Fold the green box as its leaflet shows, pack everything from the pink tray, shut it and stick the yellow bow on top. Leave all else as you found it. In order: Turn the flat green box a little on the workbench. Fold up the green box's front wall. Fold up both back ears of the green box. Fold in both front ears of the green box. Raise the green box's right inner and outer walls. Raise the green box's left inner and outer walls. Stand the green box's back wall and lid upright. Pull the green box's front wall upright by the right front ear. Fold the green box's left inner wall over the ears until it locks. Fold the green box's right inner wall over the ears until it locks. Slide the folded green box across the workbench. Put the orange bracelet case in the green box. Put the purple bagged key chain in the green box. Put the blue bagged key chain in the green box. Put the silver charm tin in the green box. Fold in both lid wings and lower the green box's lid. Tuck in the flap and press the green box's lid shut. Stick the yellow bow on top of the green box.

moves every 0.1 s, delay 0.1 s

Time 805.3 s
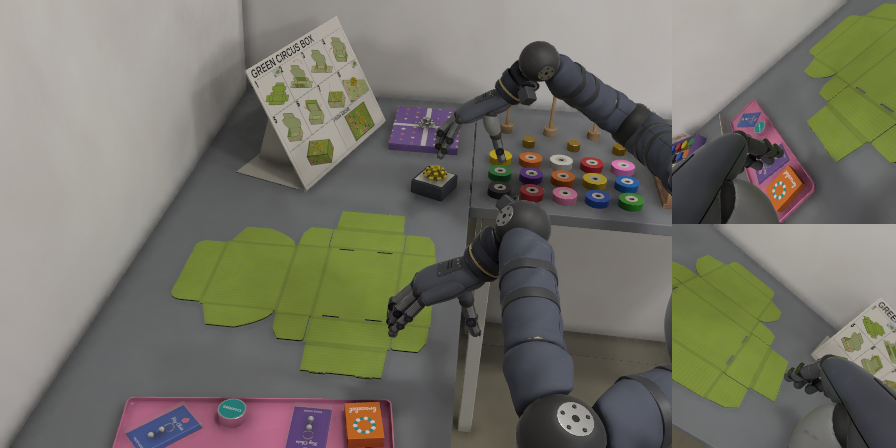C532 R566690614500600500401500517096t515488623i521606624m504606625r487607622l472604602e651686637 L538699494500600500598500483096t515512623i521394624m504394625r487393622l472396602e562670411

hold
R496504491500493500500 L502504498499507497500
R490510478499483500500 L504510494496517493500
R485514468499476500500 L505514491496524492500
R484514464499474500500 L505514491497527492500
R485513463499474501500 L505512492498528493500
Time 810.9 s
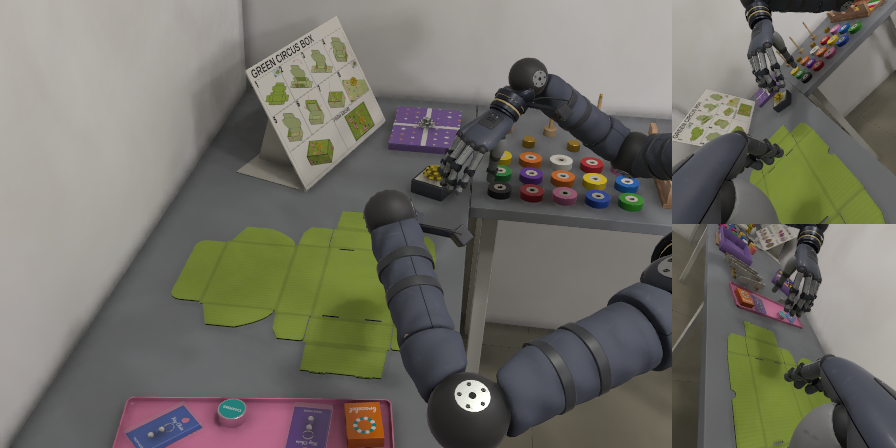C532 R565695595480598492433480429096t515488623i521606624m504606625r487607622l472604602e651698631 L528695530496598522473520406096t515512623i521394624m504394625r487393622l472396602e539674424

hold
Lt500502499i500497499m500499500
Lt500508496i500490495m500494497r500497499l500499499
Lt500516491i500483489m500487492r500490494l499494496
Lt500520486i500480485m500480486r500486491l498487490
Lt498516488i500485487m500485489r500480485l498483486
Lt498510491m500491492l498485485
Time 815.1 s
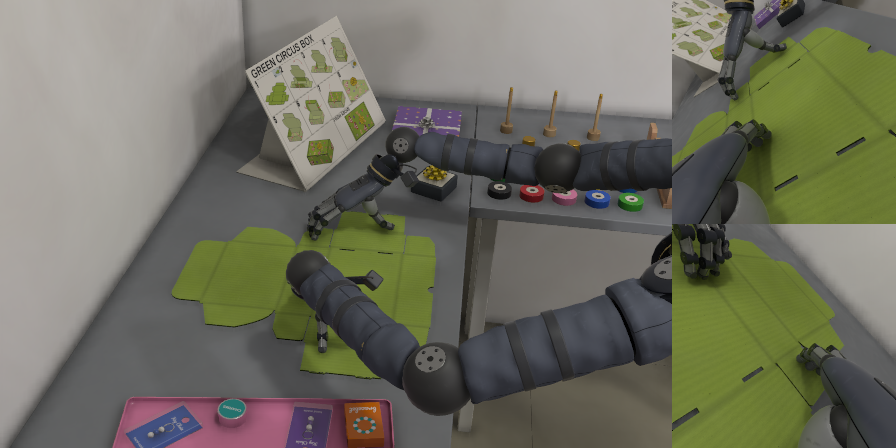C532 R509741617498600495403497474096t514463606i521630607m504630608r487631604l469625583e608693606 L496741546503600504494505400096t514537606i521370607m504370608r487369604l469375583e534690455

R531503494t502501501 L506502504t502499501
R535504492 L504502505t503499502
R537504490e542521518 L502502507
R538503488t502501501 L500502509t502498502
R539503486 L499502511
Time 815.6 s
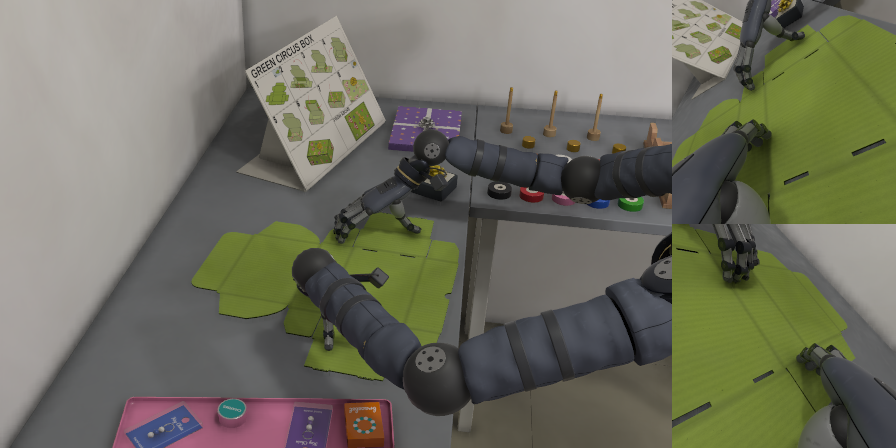C532 R526741613498600496403497474096t515463606i521630607m504630608r487631604l469625583e629706617 L499740549503600504494505400096t516537606i521370607m504370608r487369604l469375583e534690457

R540504483 L497502513
R536504484 L497502513t499498502
R528503487t503501501 L498502511t498498502
R518503491 L498502508
Lt497497502
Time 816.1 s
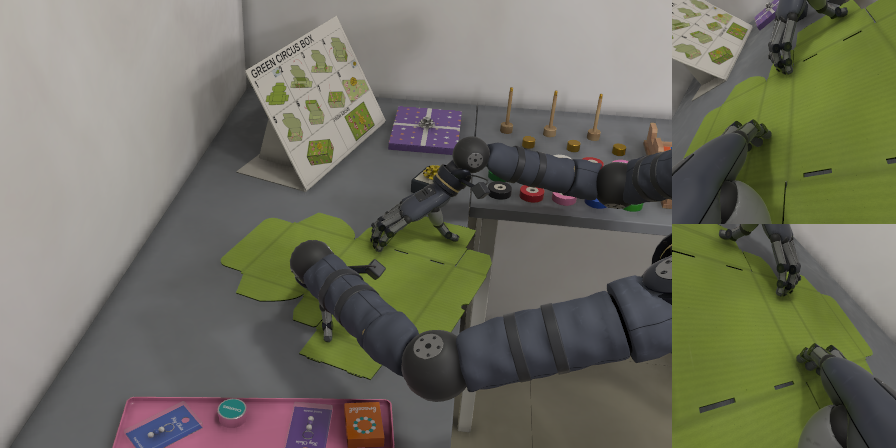C532 R543741606498600496403497474096t515463606i521630607m504630608r487631604l469625583e645711621 L497741554503600504494505400096t517537606i521370607m504370608r487369604l469375583e534690463

hold
R501503499 L500502501501500500500t496497502
hold
R501503500t502502502
R501495499t500503502i500499501m500498500r500496503l501497503 L505496501501503500500t497497503
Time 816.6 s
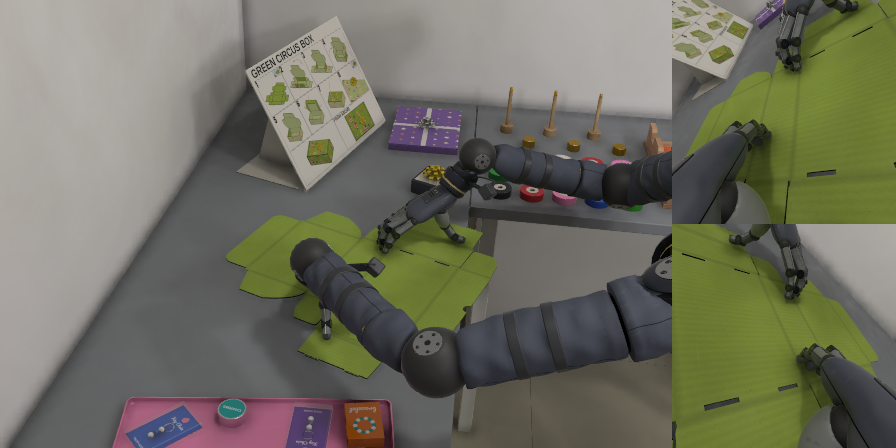C532 R544741606498600495403497474096t515463606i521630607m504630608r487631604l469625583e645711621 L497741555503600504495504400096t515537605i521370607m504370608r487369604l469375583e534690463

R503480497499500502500t500511508i500494504m500495502 L515485502501508500500
R507472491500500504500t500519512i499489506m500493503r500494505l502496505 L528482503500515501500
R512475483501500505500t501529515i499484508m500491504 L540488503499521502500t501501499e499496498
R517482476502500505500t500495497i500501500m500500502l500501500 L544497504499523502500t502502498e500499502
R519486472502500506500t499494498i501498504m500494507r500491507l501494506 L539503504499521501500e501502504
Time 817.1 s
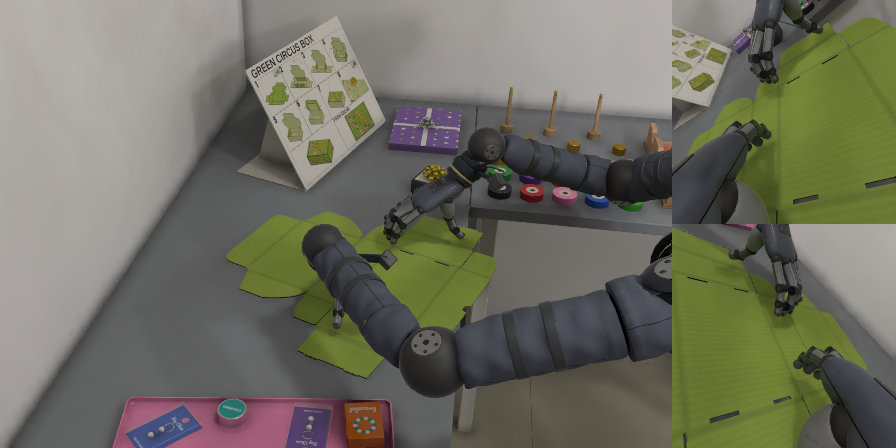C532 R548731600493600496404492474096t516486620i520617614m504622612r487625609l471621588e649710623 L511735556501600503470503405096t513535608i521370607m504370608r487369604l469375583e534688462

R521488470502500507500t499493498i501498505m500493508r500488509l501489510 L528508503499515500500
R521488469502499507500i500492507m500489509r500488508l501488510 L515512501499507500500
R521488468502499506500t500499500i500496503m500495504r500494504l500495504 L505515500500502500500
R521488468502500506500t500497498i500494503m500495503r500494503l500494504 L501517500
R516491476501500505500t500499499i500495503m500494503r500495503l500494504 L500514500500500500500
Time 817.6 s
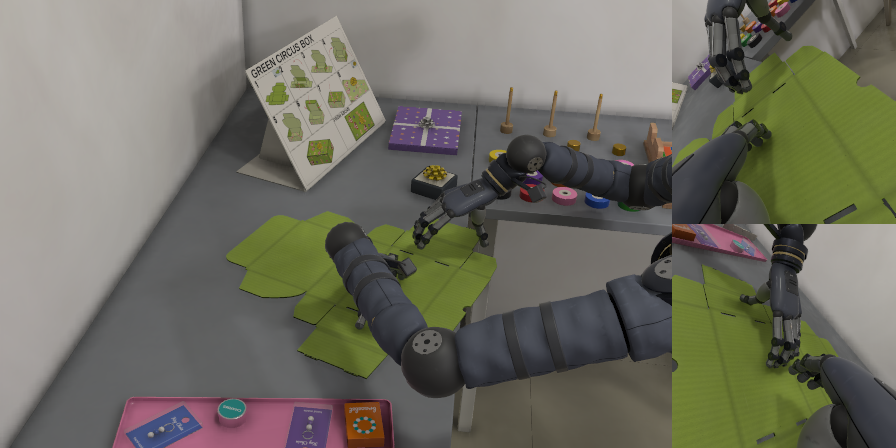C532 R557725586481598500405482473096t515478618i521614619m504614621r487612619l472607600e656713622 L521740557501600501454502411096t515536606i521370607m504370608r487369604l469375583e535691463

R508496488t500503502r500495503 L500510499
Ri500496503m500495503r500495501l500496502
Rt500504503i500495503m500495502r500494500l500496502 Lt501499501
Rt500504502i500494503m500495501r500495500
Rt500506503i500494502m500495500r500495500l500502499 Lm500502502
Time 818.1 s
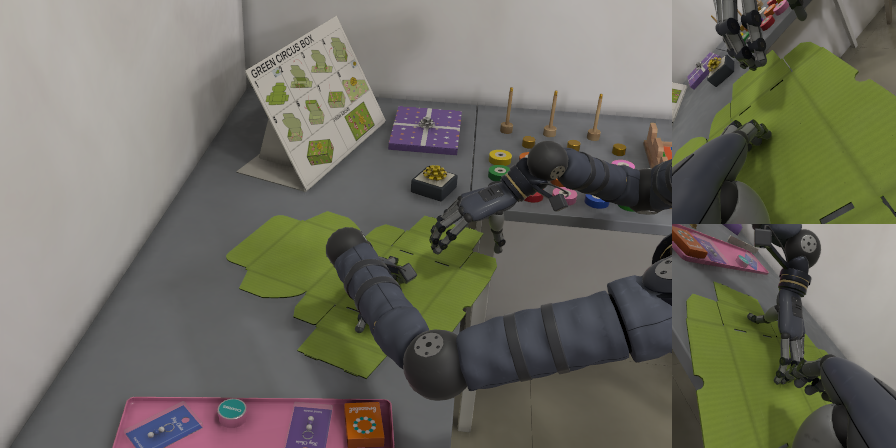C532 R562722579477597501406478473096t515480619i521607624m504606625r488603621l472599605e659714621 L520741558500600502454502411096t515537605i521370607m504368607r487369604l469375583e535692464

Rt500506503i500495501m500495500r500494500l500501500 Lt501499502
R498501502t500505503i500496501m500495500l500499501
Rt500505502m500495500r500495500l500498501 Lt501498502m500503502
R498501501t500505502m500495500r500494500l500496502 Lt500498502
Rt500506502m500495500 Lm500503503
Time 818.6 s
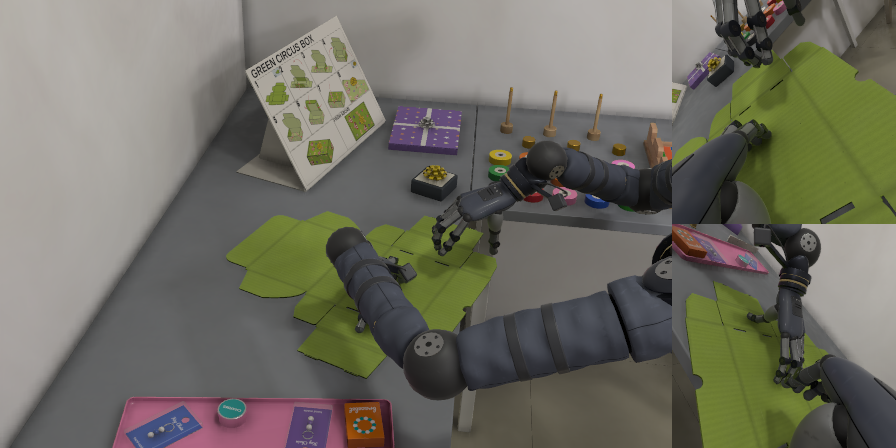C532 R561722580477597501406478473095t515487623i521596627m504598625r488596621l472598606e658714621 L520741558500600502453502411096t515537605i521370607m504368607r487369604l469375583e535692464

Rt500507501i500503498m500495500r500495500
Rt500506500m500495500r500495500l500496502 Lt500498503
Rt500503500i500508498m500495500r500495500 Lm500504503
Rm500494500r500496500l500497501 Lm500504503
Rt500497500i498508497m500479493r500488499l501494502 Lt500497503
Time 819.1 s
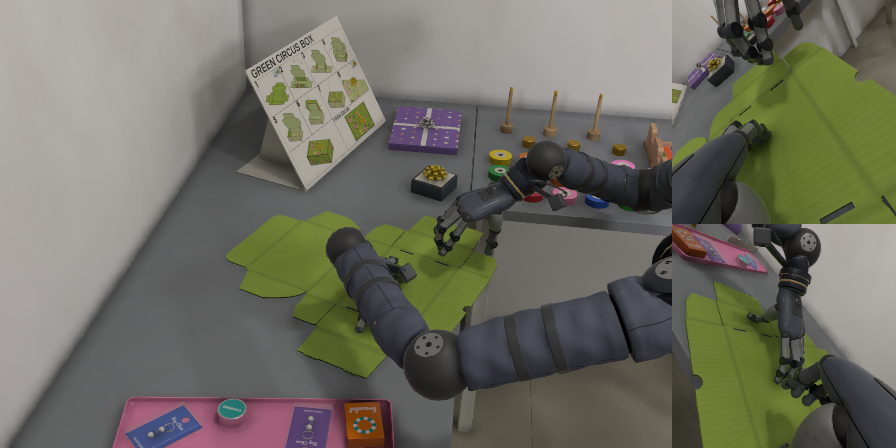C532 R561722580477597501406478473084t515496624i521598626m504591625r488587621l472593608e658714621 L520741558500600502454502411096t515537606i521370607m504369607r487369604l469375583e535692464

Rt500495499i496505498m501464477r501466484l503475501
Rt500493499i495503499m501461460r502455459l507450484
Rm501474458r502467451l506453461 Lm500505504
Ri498502499r501486465l503473452
Rm501497488r501498483l500496468
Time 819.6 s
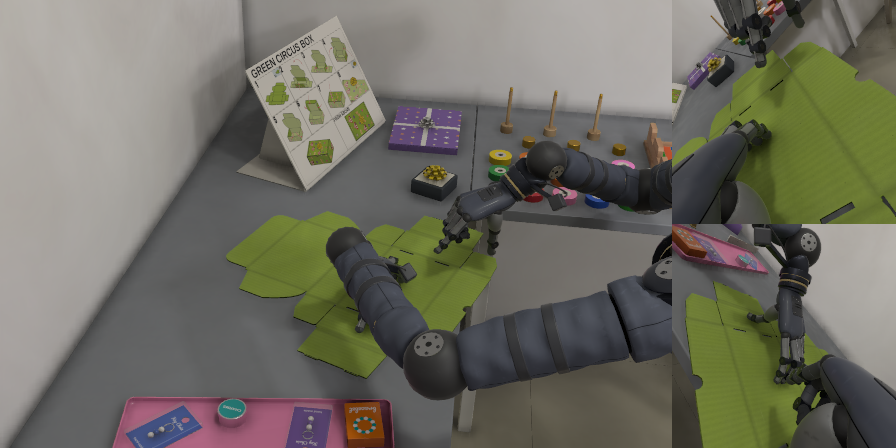C532 R561722580477597501406478473072t515488623i516605624m505545582r490540577l479539584e658714621 L520741558500600502454502411096t515537606i521370607m504369608r487369604l469375583e535692464

Rm501499496r500500494l500501488
Rl501500498 Lm500506503
Rt500503501i500496501r500500498l501500498
R501501497500503502500l500501497
R503503493499507504500t500506501i500494501r500500499 Lt500496503
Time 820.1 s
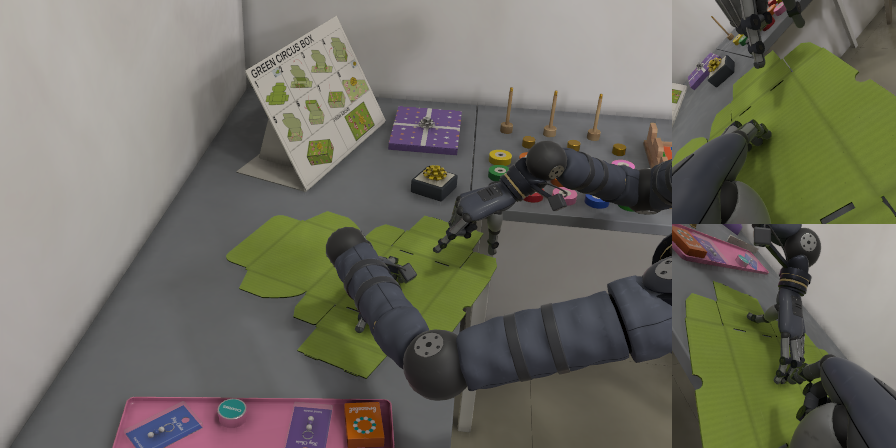C532 R561722580477597501406478473069t515489624i515603624m506544575r490540567l479538561e659715621 L520741558500600502454502411096t515537606i521370607m504369608r487369604l469375583e535692464

R504504491498509505500t500509502i500490502m500500499r500500499 Lm500506504
R504503491498510505500t500502500i500496500m499500500
R504503491498510505500t500504500i500495500
R504504490498510505500t500505499i500497499 Lt500496504m500507504
R504504490499510505500t500509498i500495499
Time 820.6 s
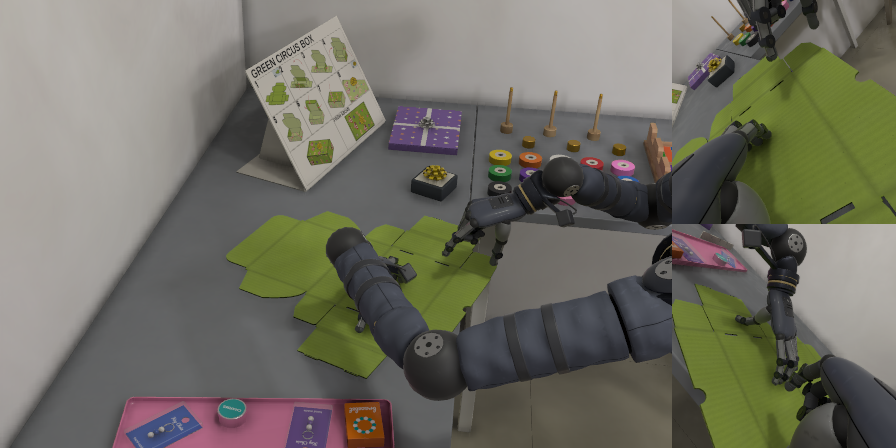C532 R564723575468595502406468490057t515497625i515594625m506544574r490540566l478539559e663723614 L521741558500600502454502411096t515537605i521370607m504369608r487369604l469375583e535692464

R504503491499510505500t500505500i500494496m501500500
R504504492498509504500t500504498i500494493
R504504492498508504500t500505493i500495492
R503505493499507504500i500496493
R502505493499507504500t500504492i500496493
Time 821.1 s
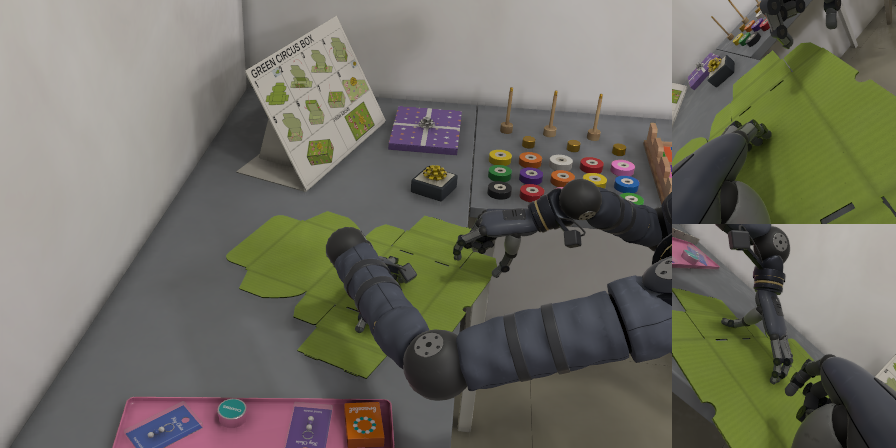C532 R566725570460592506409460507042t515507620i516584617m506544574r490540566l478539559e667730604 L521741558500600502453502412096t515537605i521370607m504369608r487369604l469375583e535692464

R502507494499507504500t500505491i500495493
R503510493500507505500t500505491i500496493 Lm500508504
R502515494500506505500t500505493
R500519496500505505500t500505500i501496499m500500499
R499522499501503504500t500502499i500499500m499500500
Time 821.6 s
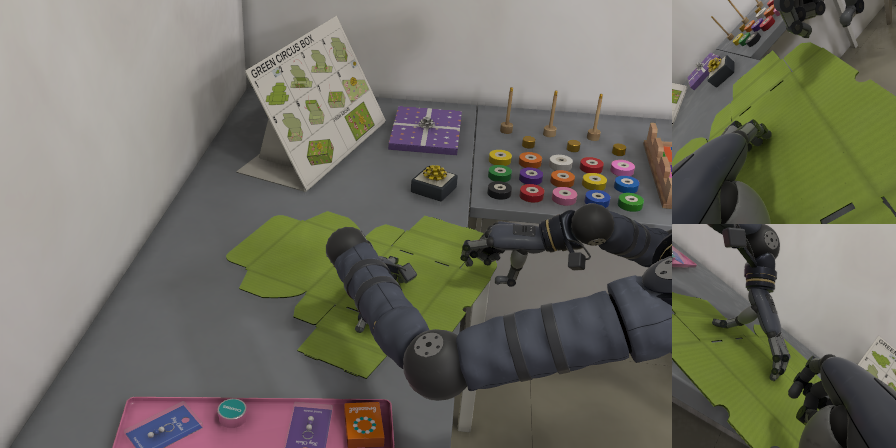C532 R568729567454588510413453517032t515514609i516578608m506544574r490540566l478539559e672735596 L521741558500600502453502412096t515537605i521370607m504369608r487369604l469375583e535692464

R498524501502501503500t500501499
R496525503
R493524504i500501499e506498501
R486517508m501500500
R480507511 Lt500495504
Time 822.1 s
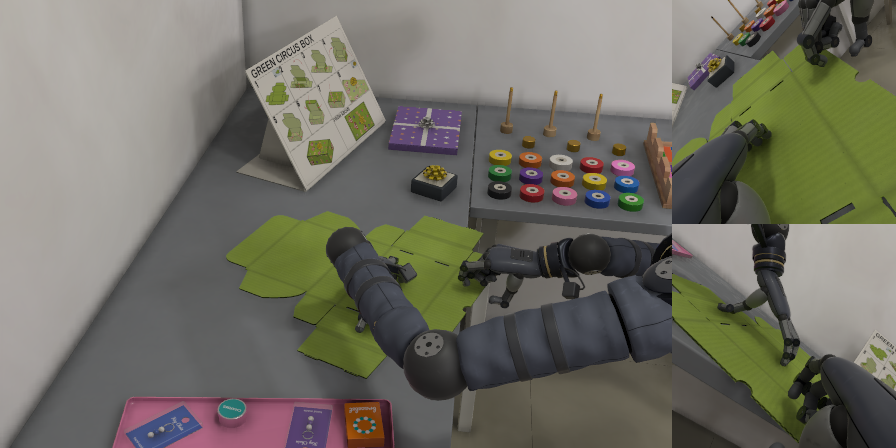C532 R565742568450586512416449519029t515516607i516577608m506544574r490540566l478539559e679736593 L521741558500600502453502412096t515537605i521370607m504369608r487369604l469375583e535691464

R482493510 Lm501508505
R489480506499500499500
R492473505498500497500
R490472506497500494500
R483475509495500491500 Lm501509504
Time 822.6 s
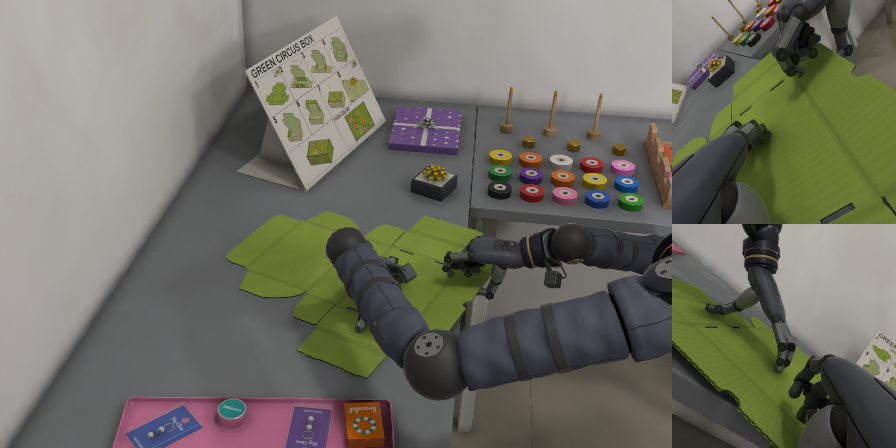C532 R559736571452587511415451519031t516515608i516578607m507544574r490540566l478539559e671735595 L521741558500600503454502411096t515537605i521370607m504369608r487369604l469375583e535692464

R478478512493500488500t500502498e453487516
R473484515492500486500
R470491517491500485500
R470499517491500484500t500503498
R471506516492500485500 Lm503508504
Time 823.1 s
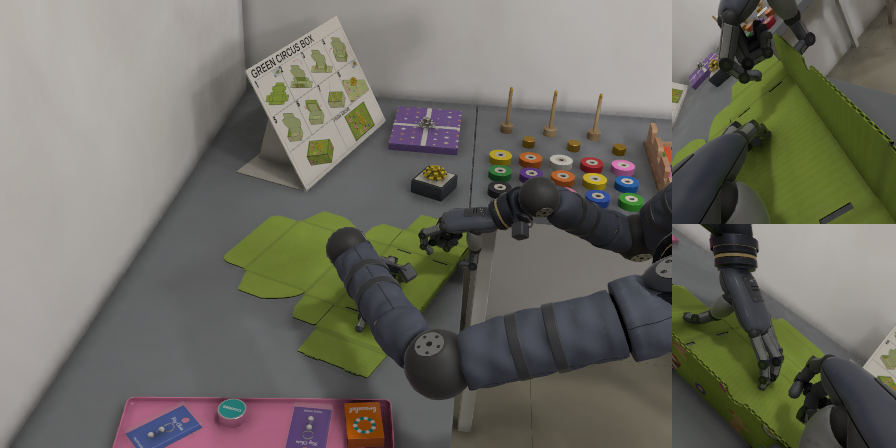C532 R549727577472596500407473524031t516515607i516578607m507544574r490540566l478539559e648729602 L520741558500600503454502411096t515537605i521370607m503370608r487369604l469375583e535692464

R474512514493500487500
R477515513493500489500
R485512509496500493500t499501499
Lm504508504
hold
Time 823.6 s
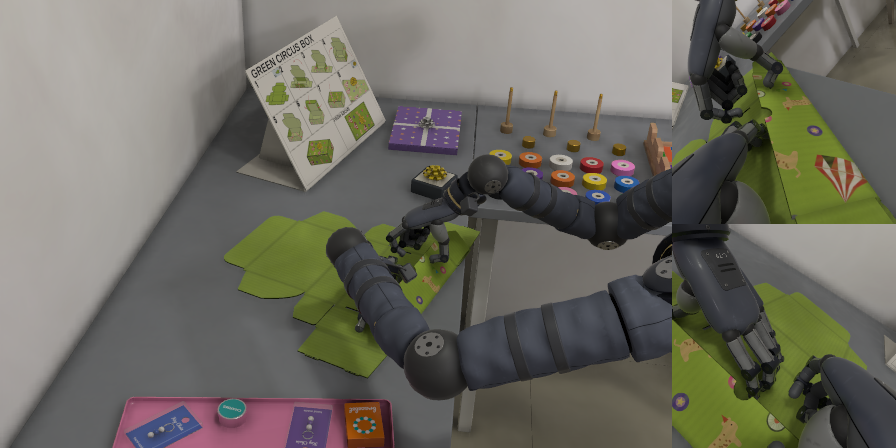C532 R539732583493599488403496525029t517516607i516578607m507544574r490540566l478539559e634723602 L520741558500600503454502411096t515537605i521370607m503370608r487369604l469375583e535692464

Rt498501499
R498503501 Lt501495504
R507498496502498504500 Lm503507504
R518490490505496508500
R524481489507492509500t499500499 Lt501495504m502506504
R522475492507487509500t499499500
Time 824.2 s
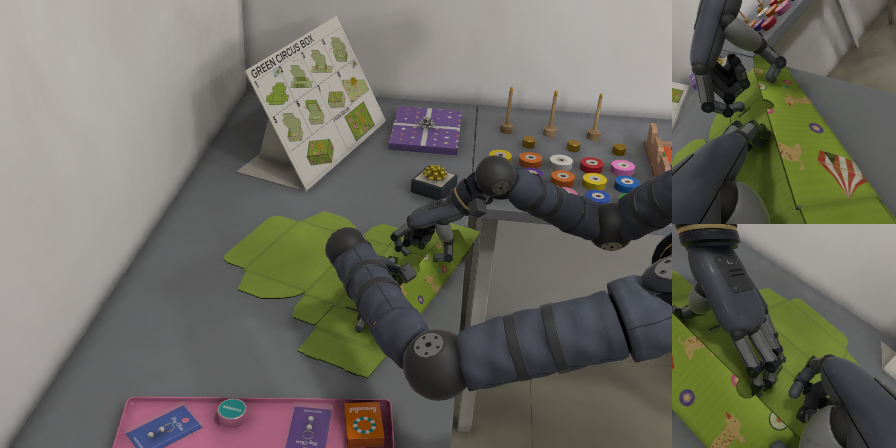C532 R543728580486599492403488521028t516518606i516578607m507544574r490540566l478539559e640725604 L520741558500600503454503411096t515537605i521370607m505371608r487369604l469375583e535692464

R511477505506479508500
R500484521506473505500t499498500 L500509498m502505504
R492490534505470503500t500499500 L496495498500500500500
R489495539504469503500t501499500 L490478496502499500500
R491497529502479503500 L476471495506496502500m500501501
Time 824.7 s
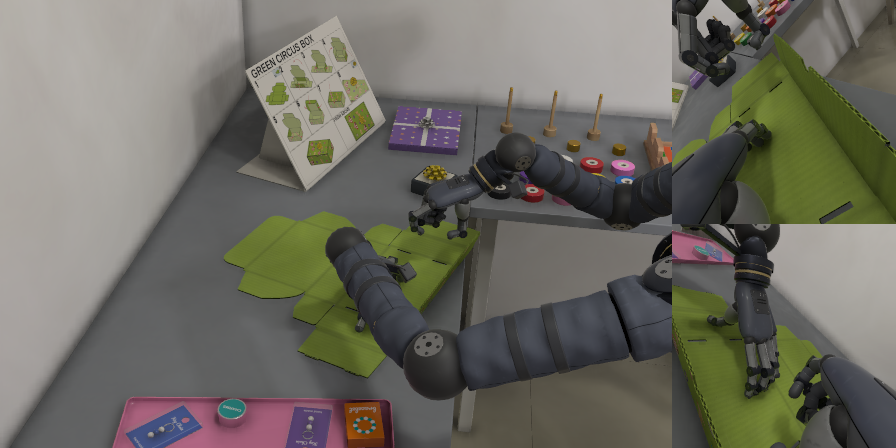C532 R546719586478597495404478482029t515517607i516578607m507544574r490540566l478539559e645717615 L520740557500600503454502411096t515535607i521370607m506373610r487369604l469375583e535691463

R497498512501491502500 L464475493510494504500t500502498m498496497
L470486493509495503500t500504497m498495496
L486495497m498496497
hold
hold
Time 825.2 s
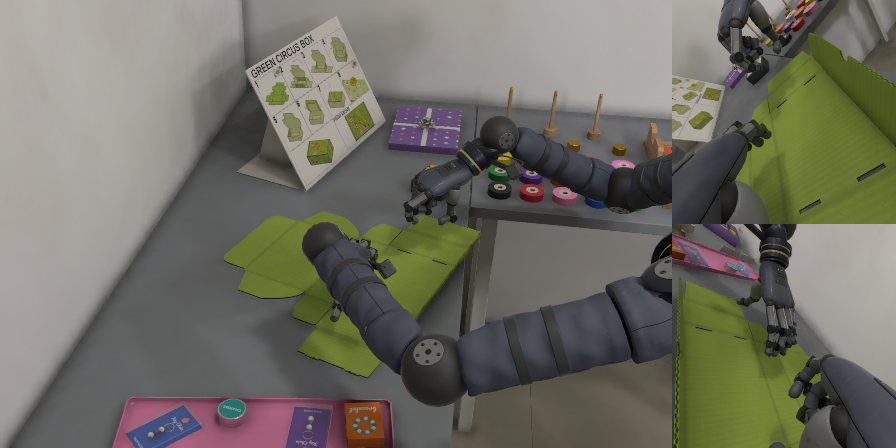C532 R544718594477597493410476463030t516516607i516578607m507544574r490540566l478539559e646713619 L507731555496599514460512409096t515536606i521370607m504370608r487369604l469375583e534689459

hold
hold
hold
R501499499
hold
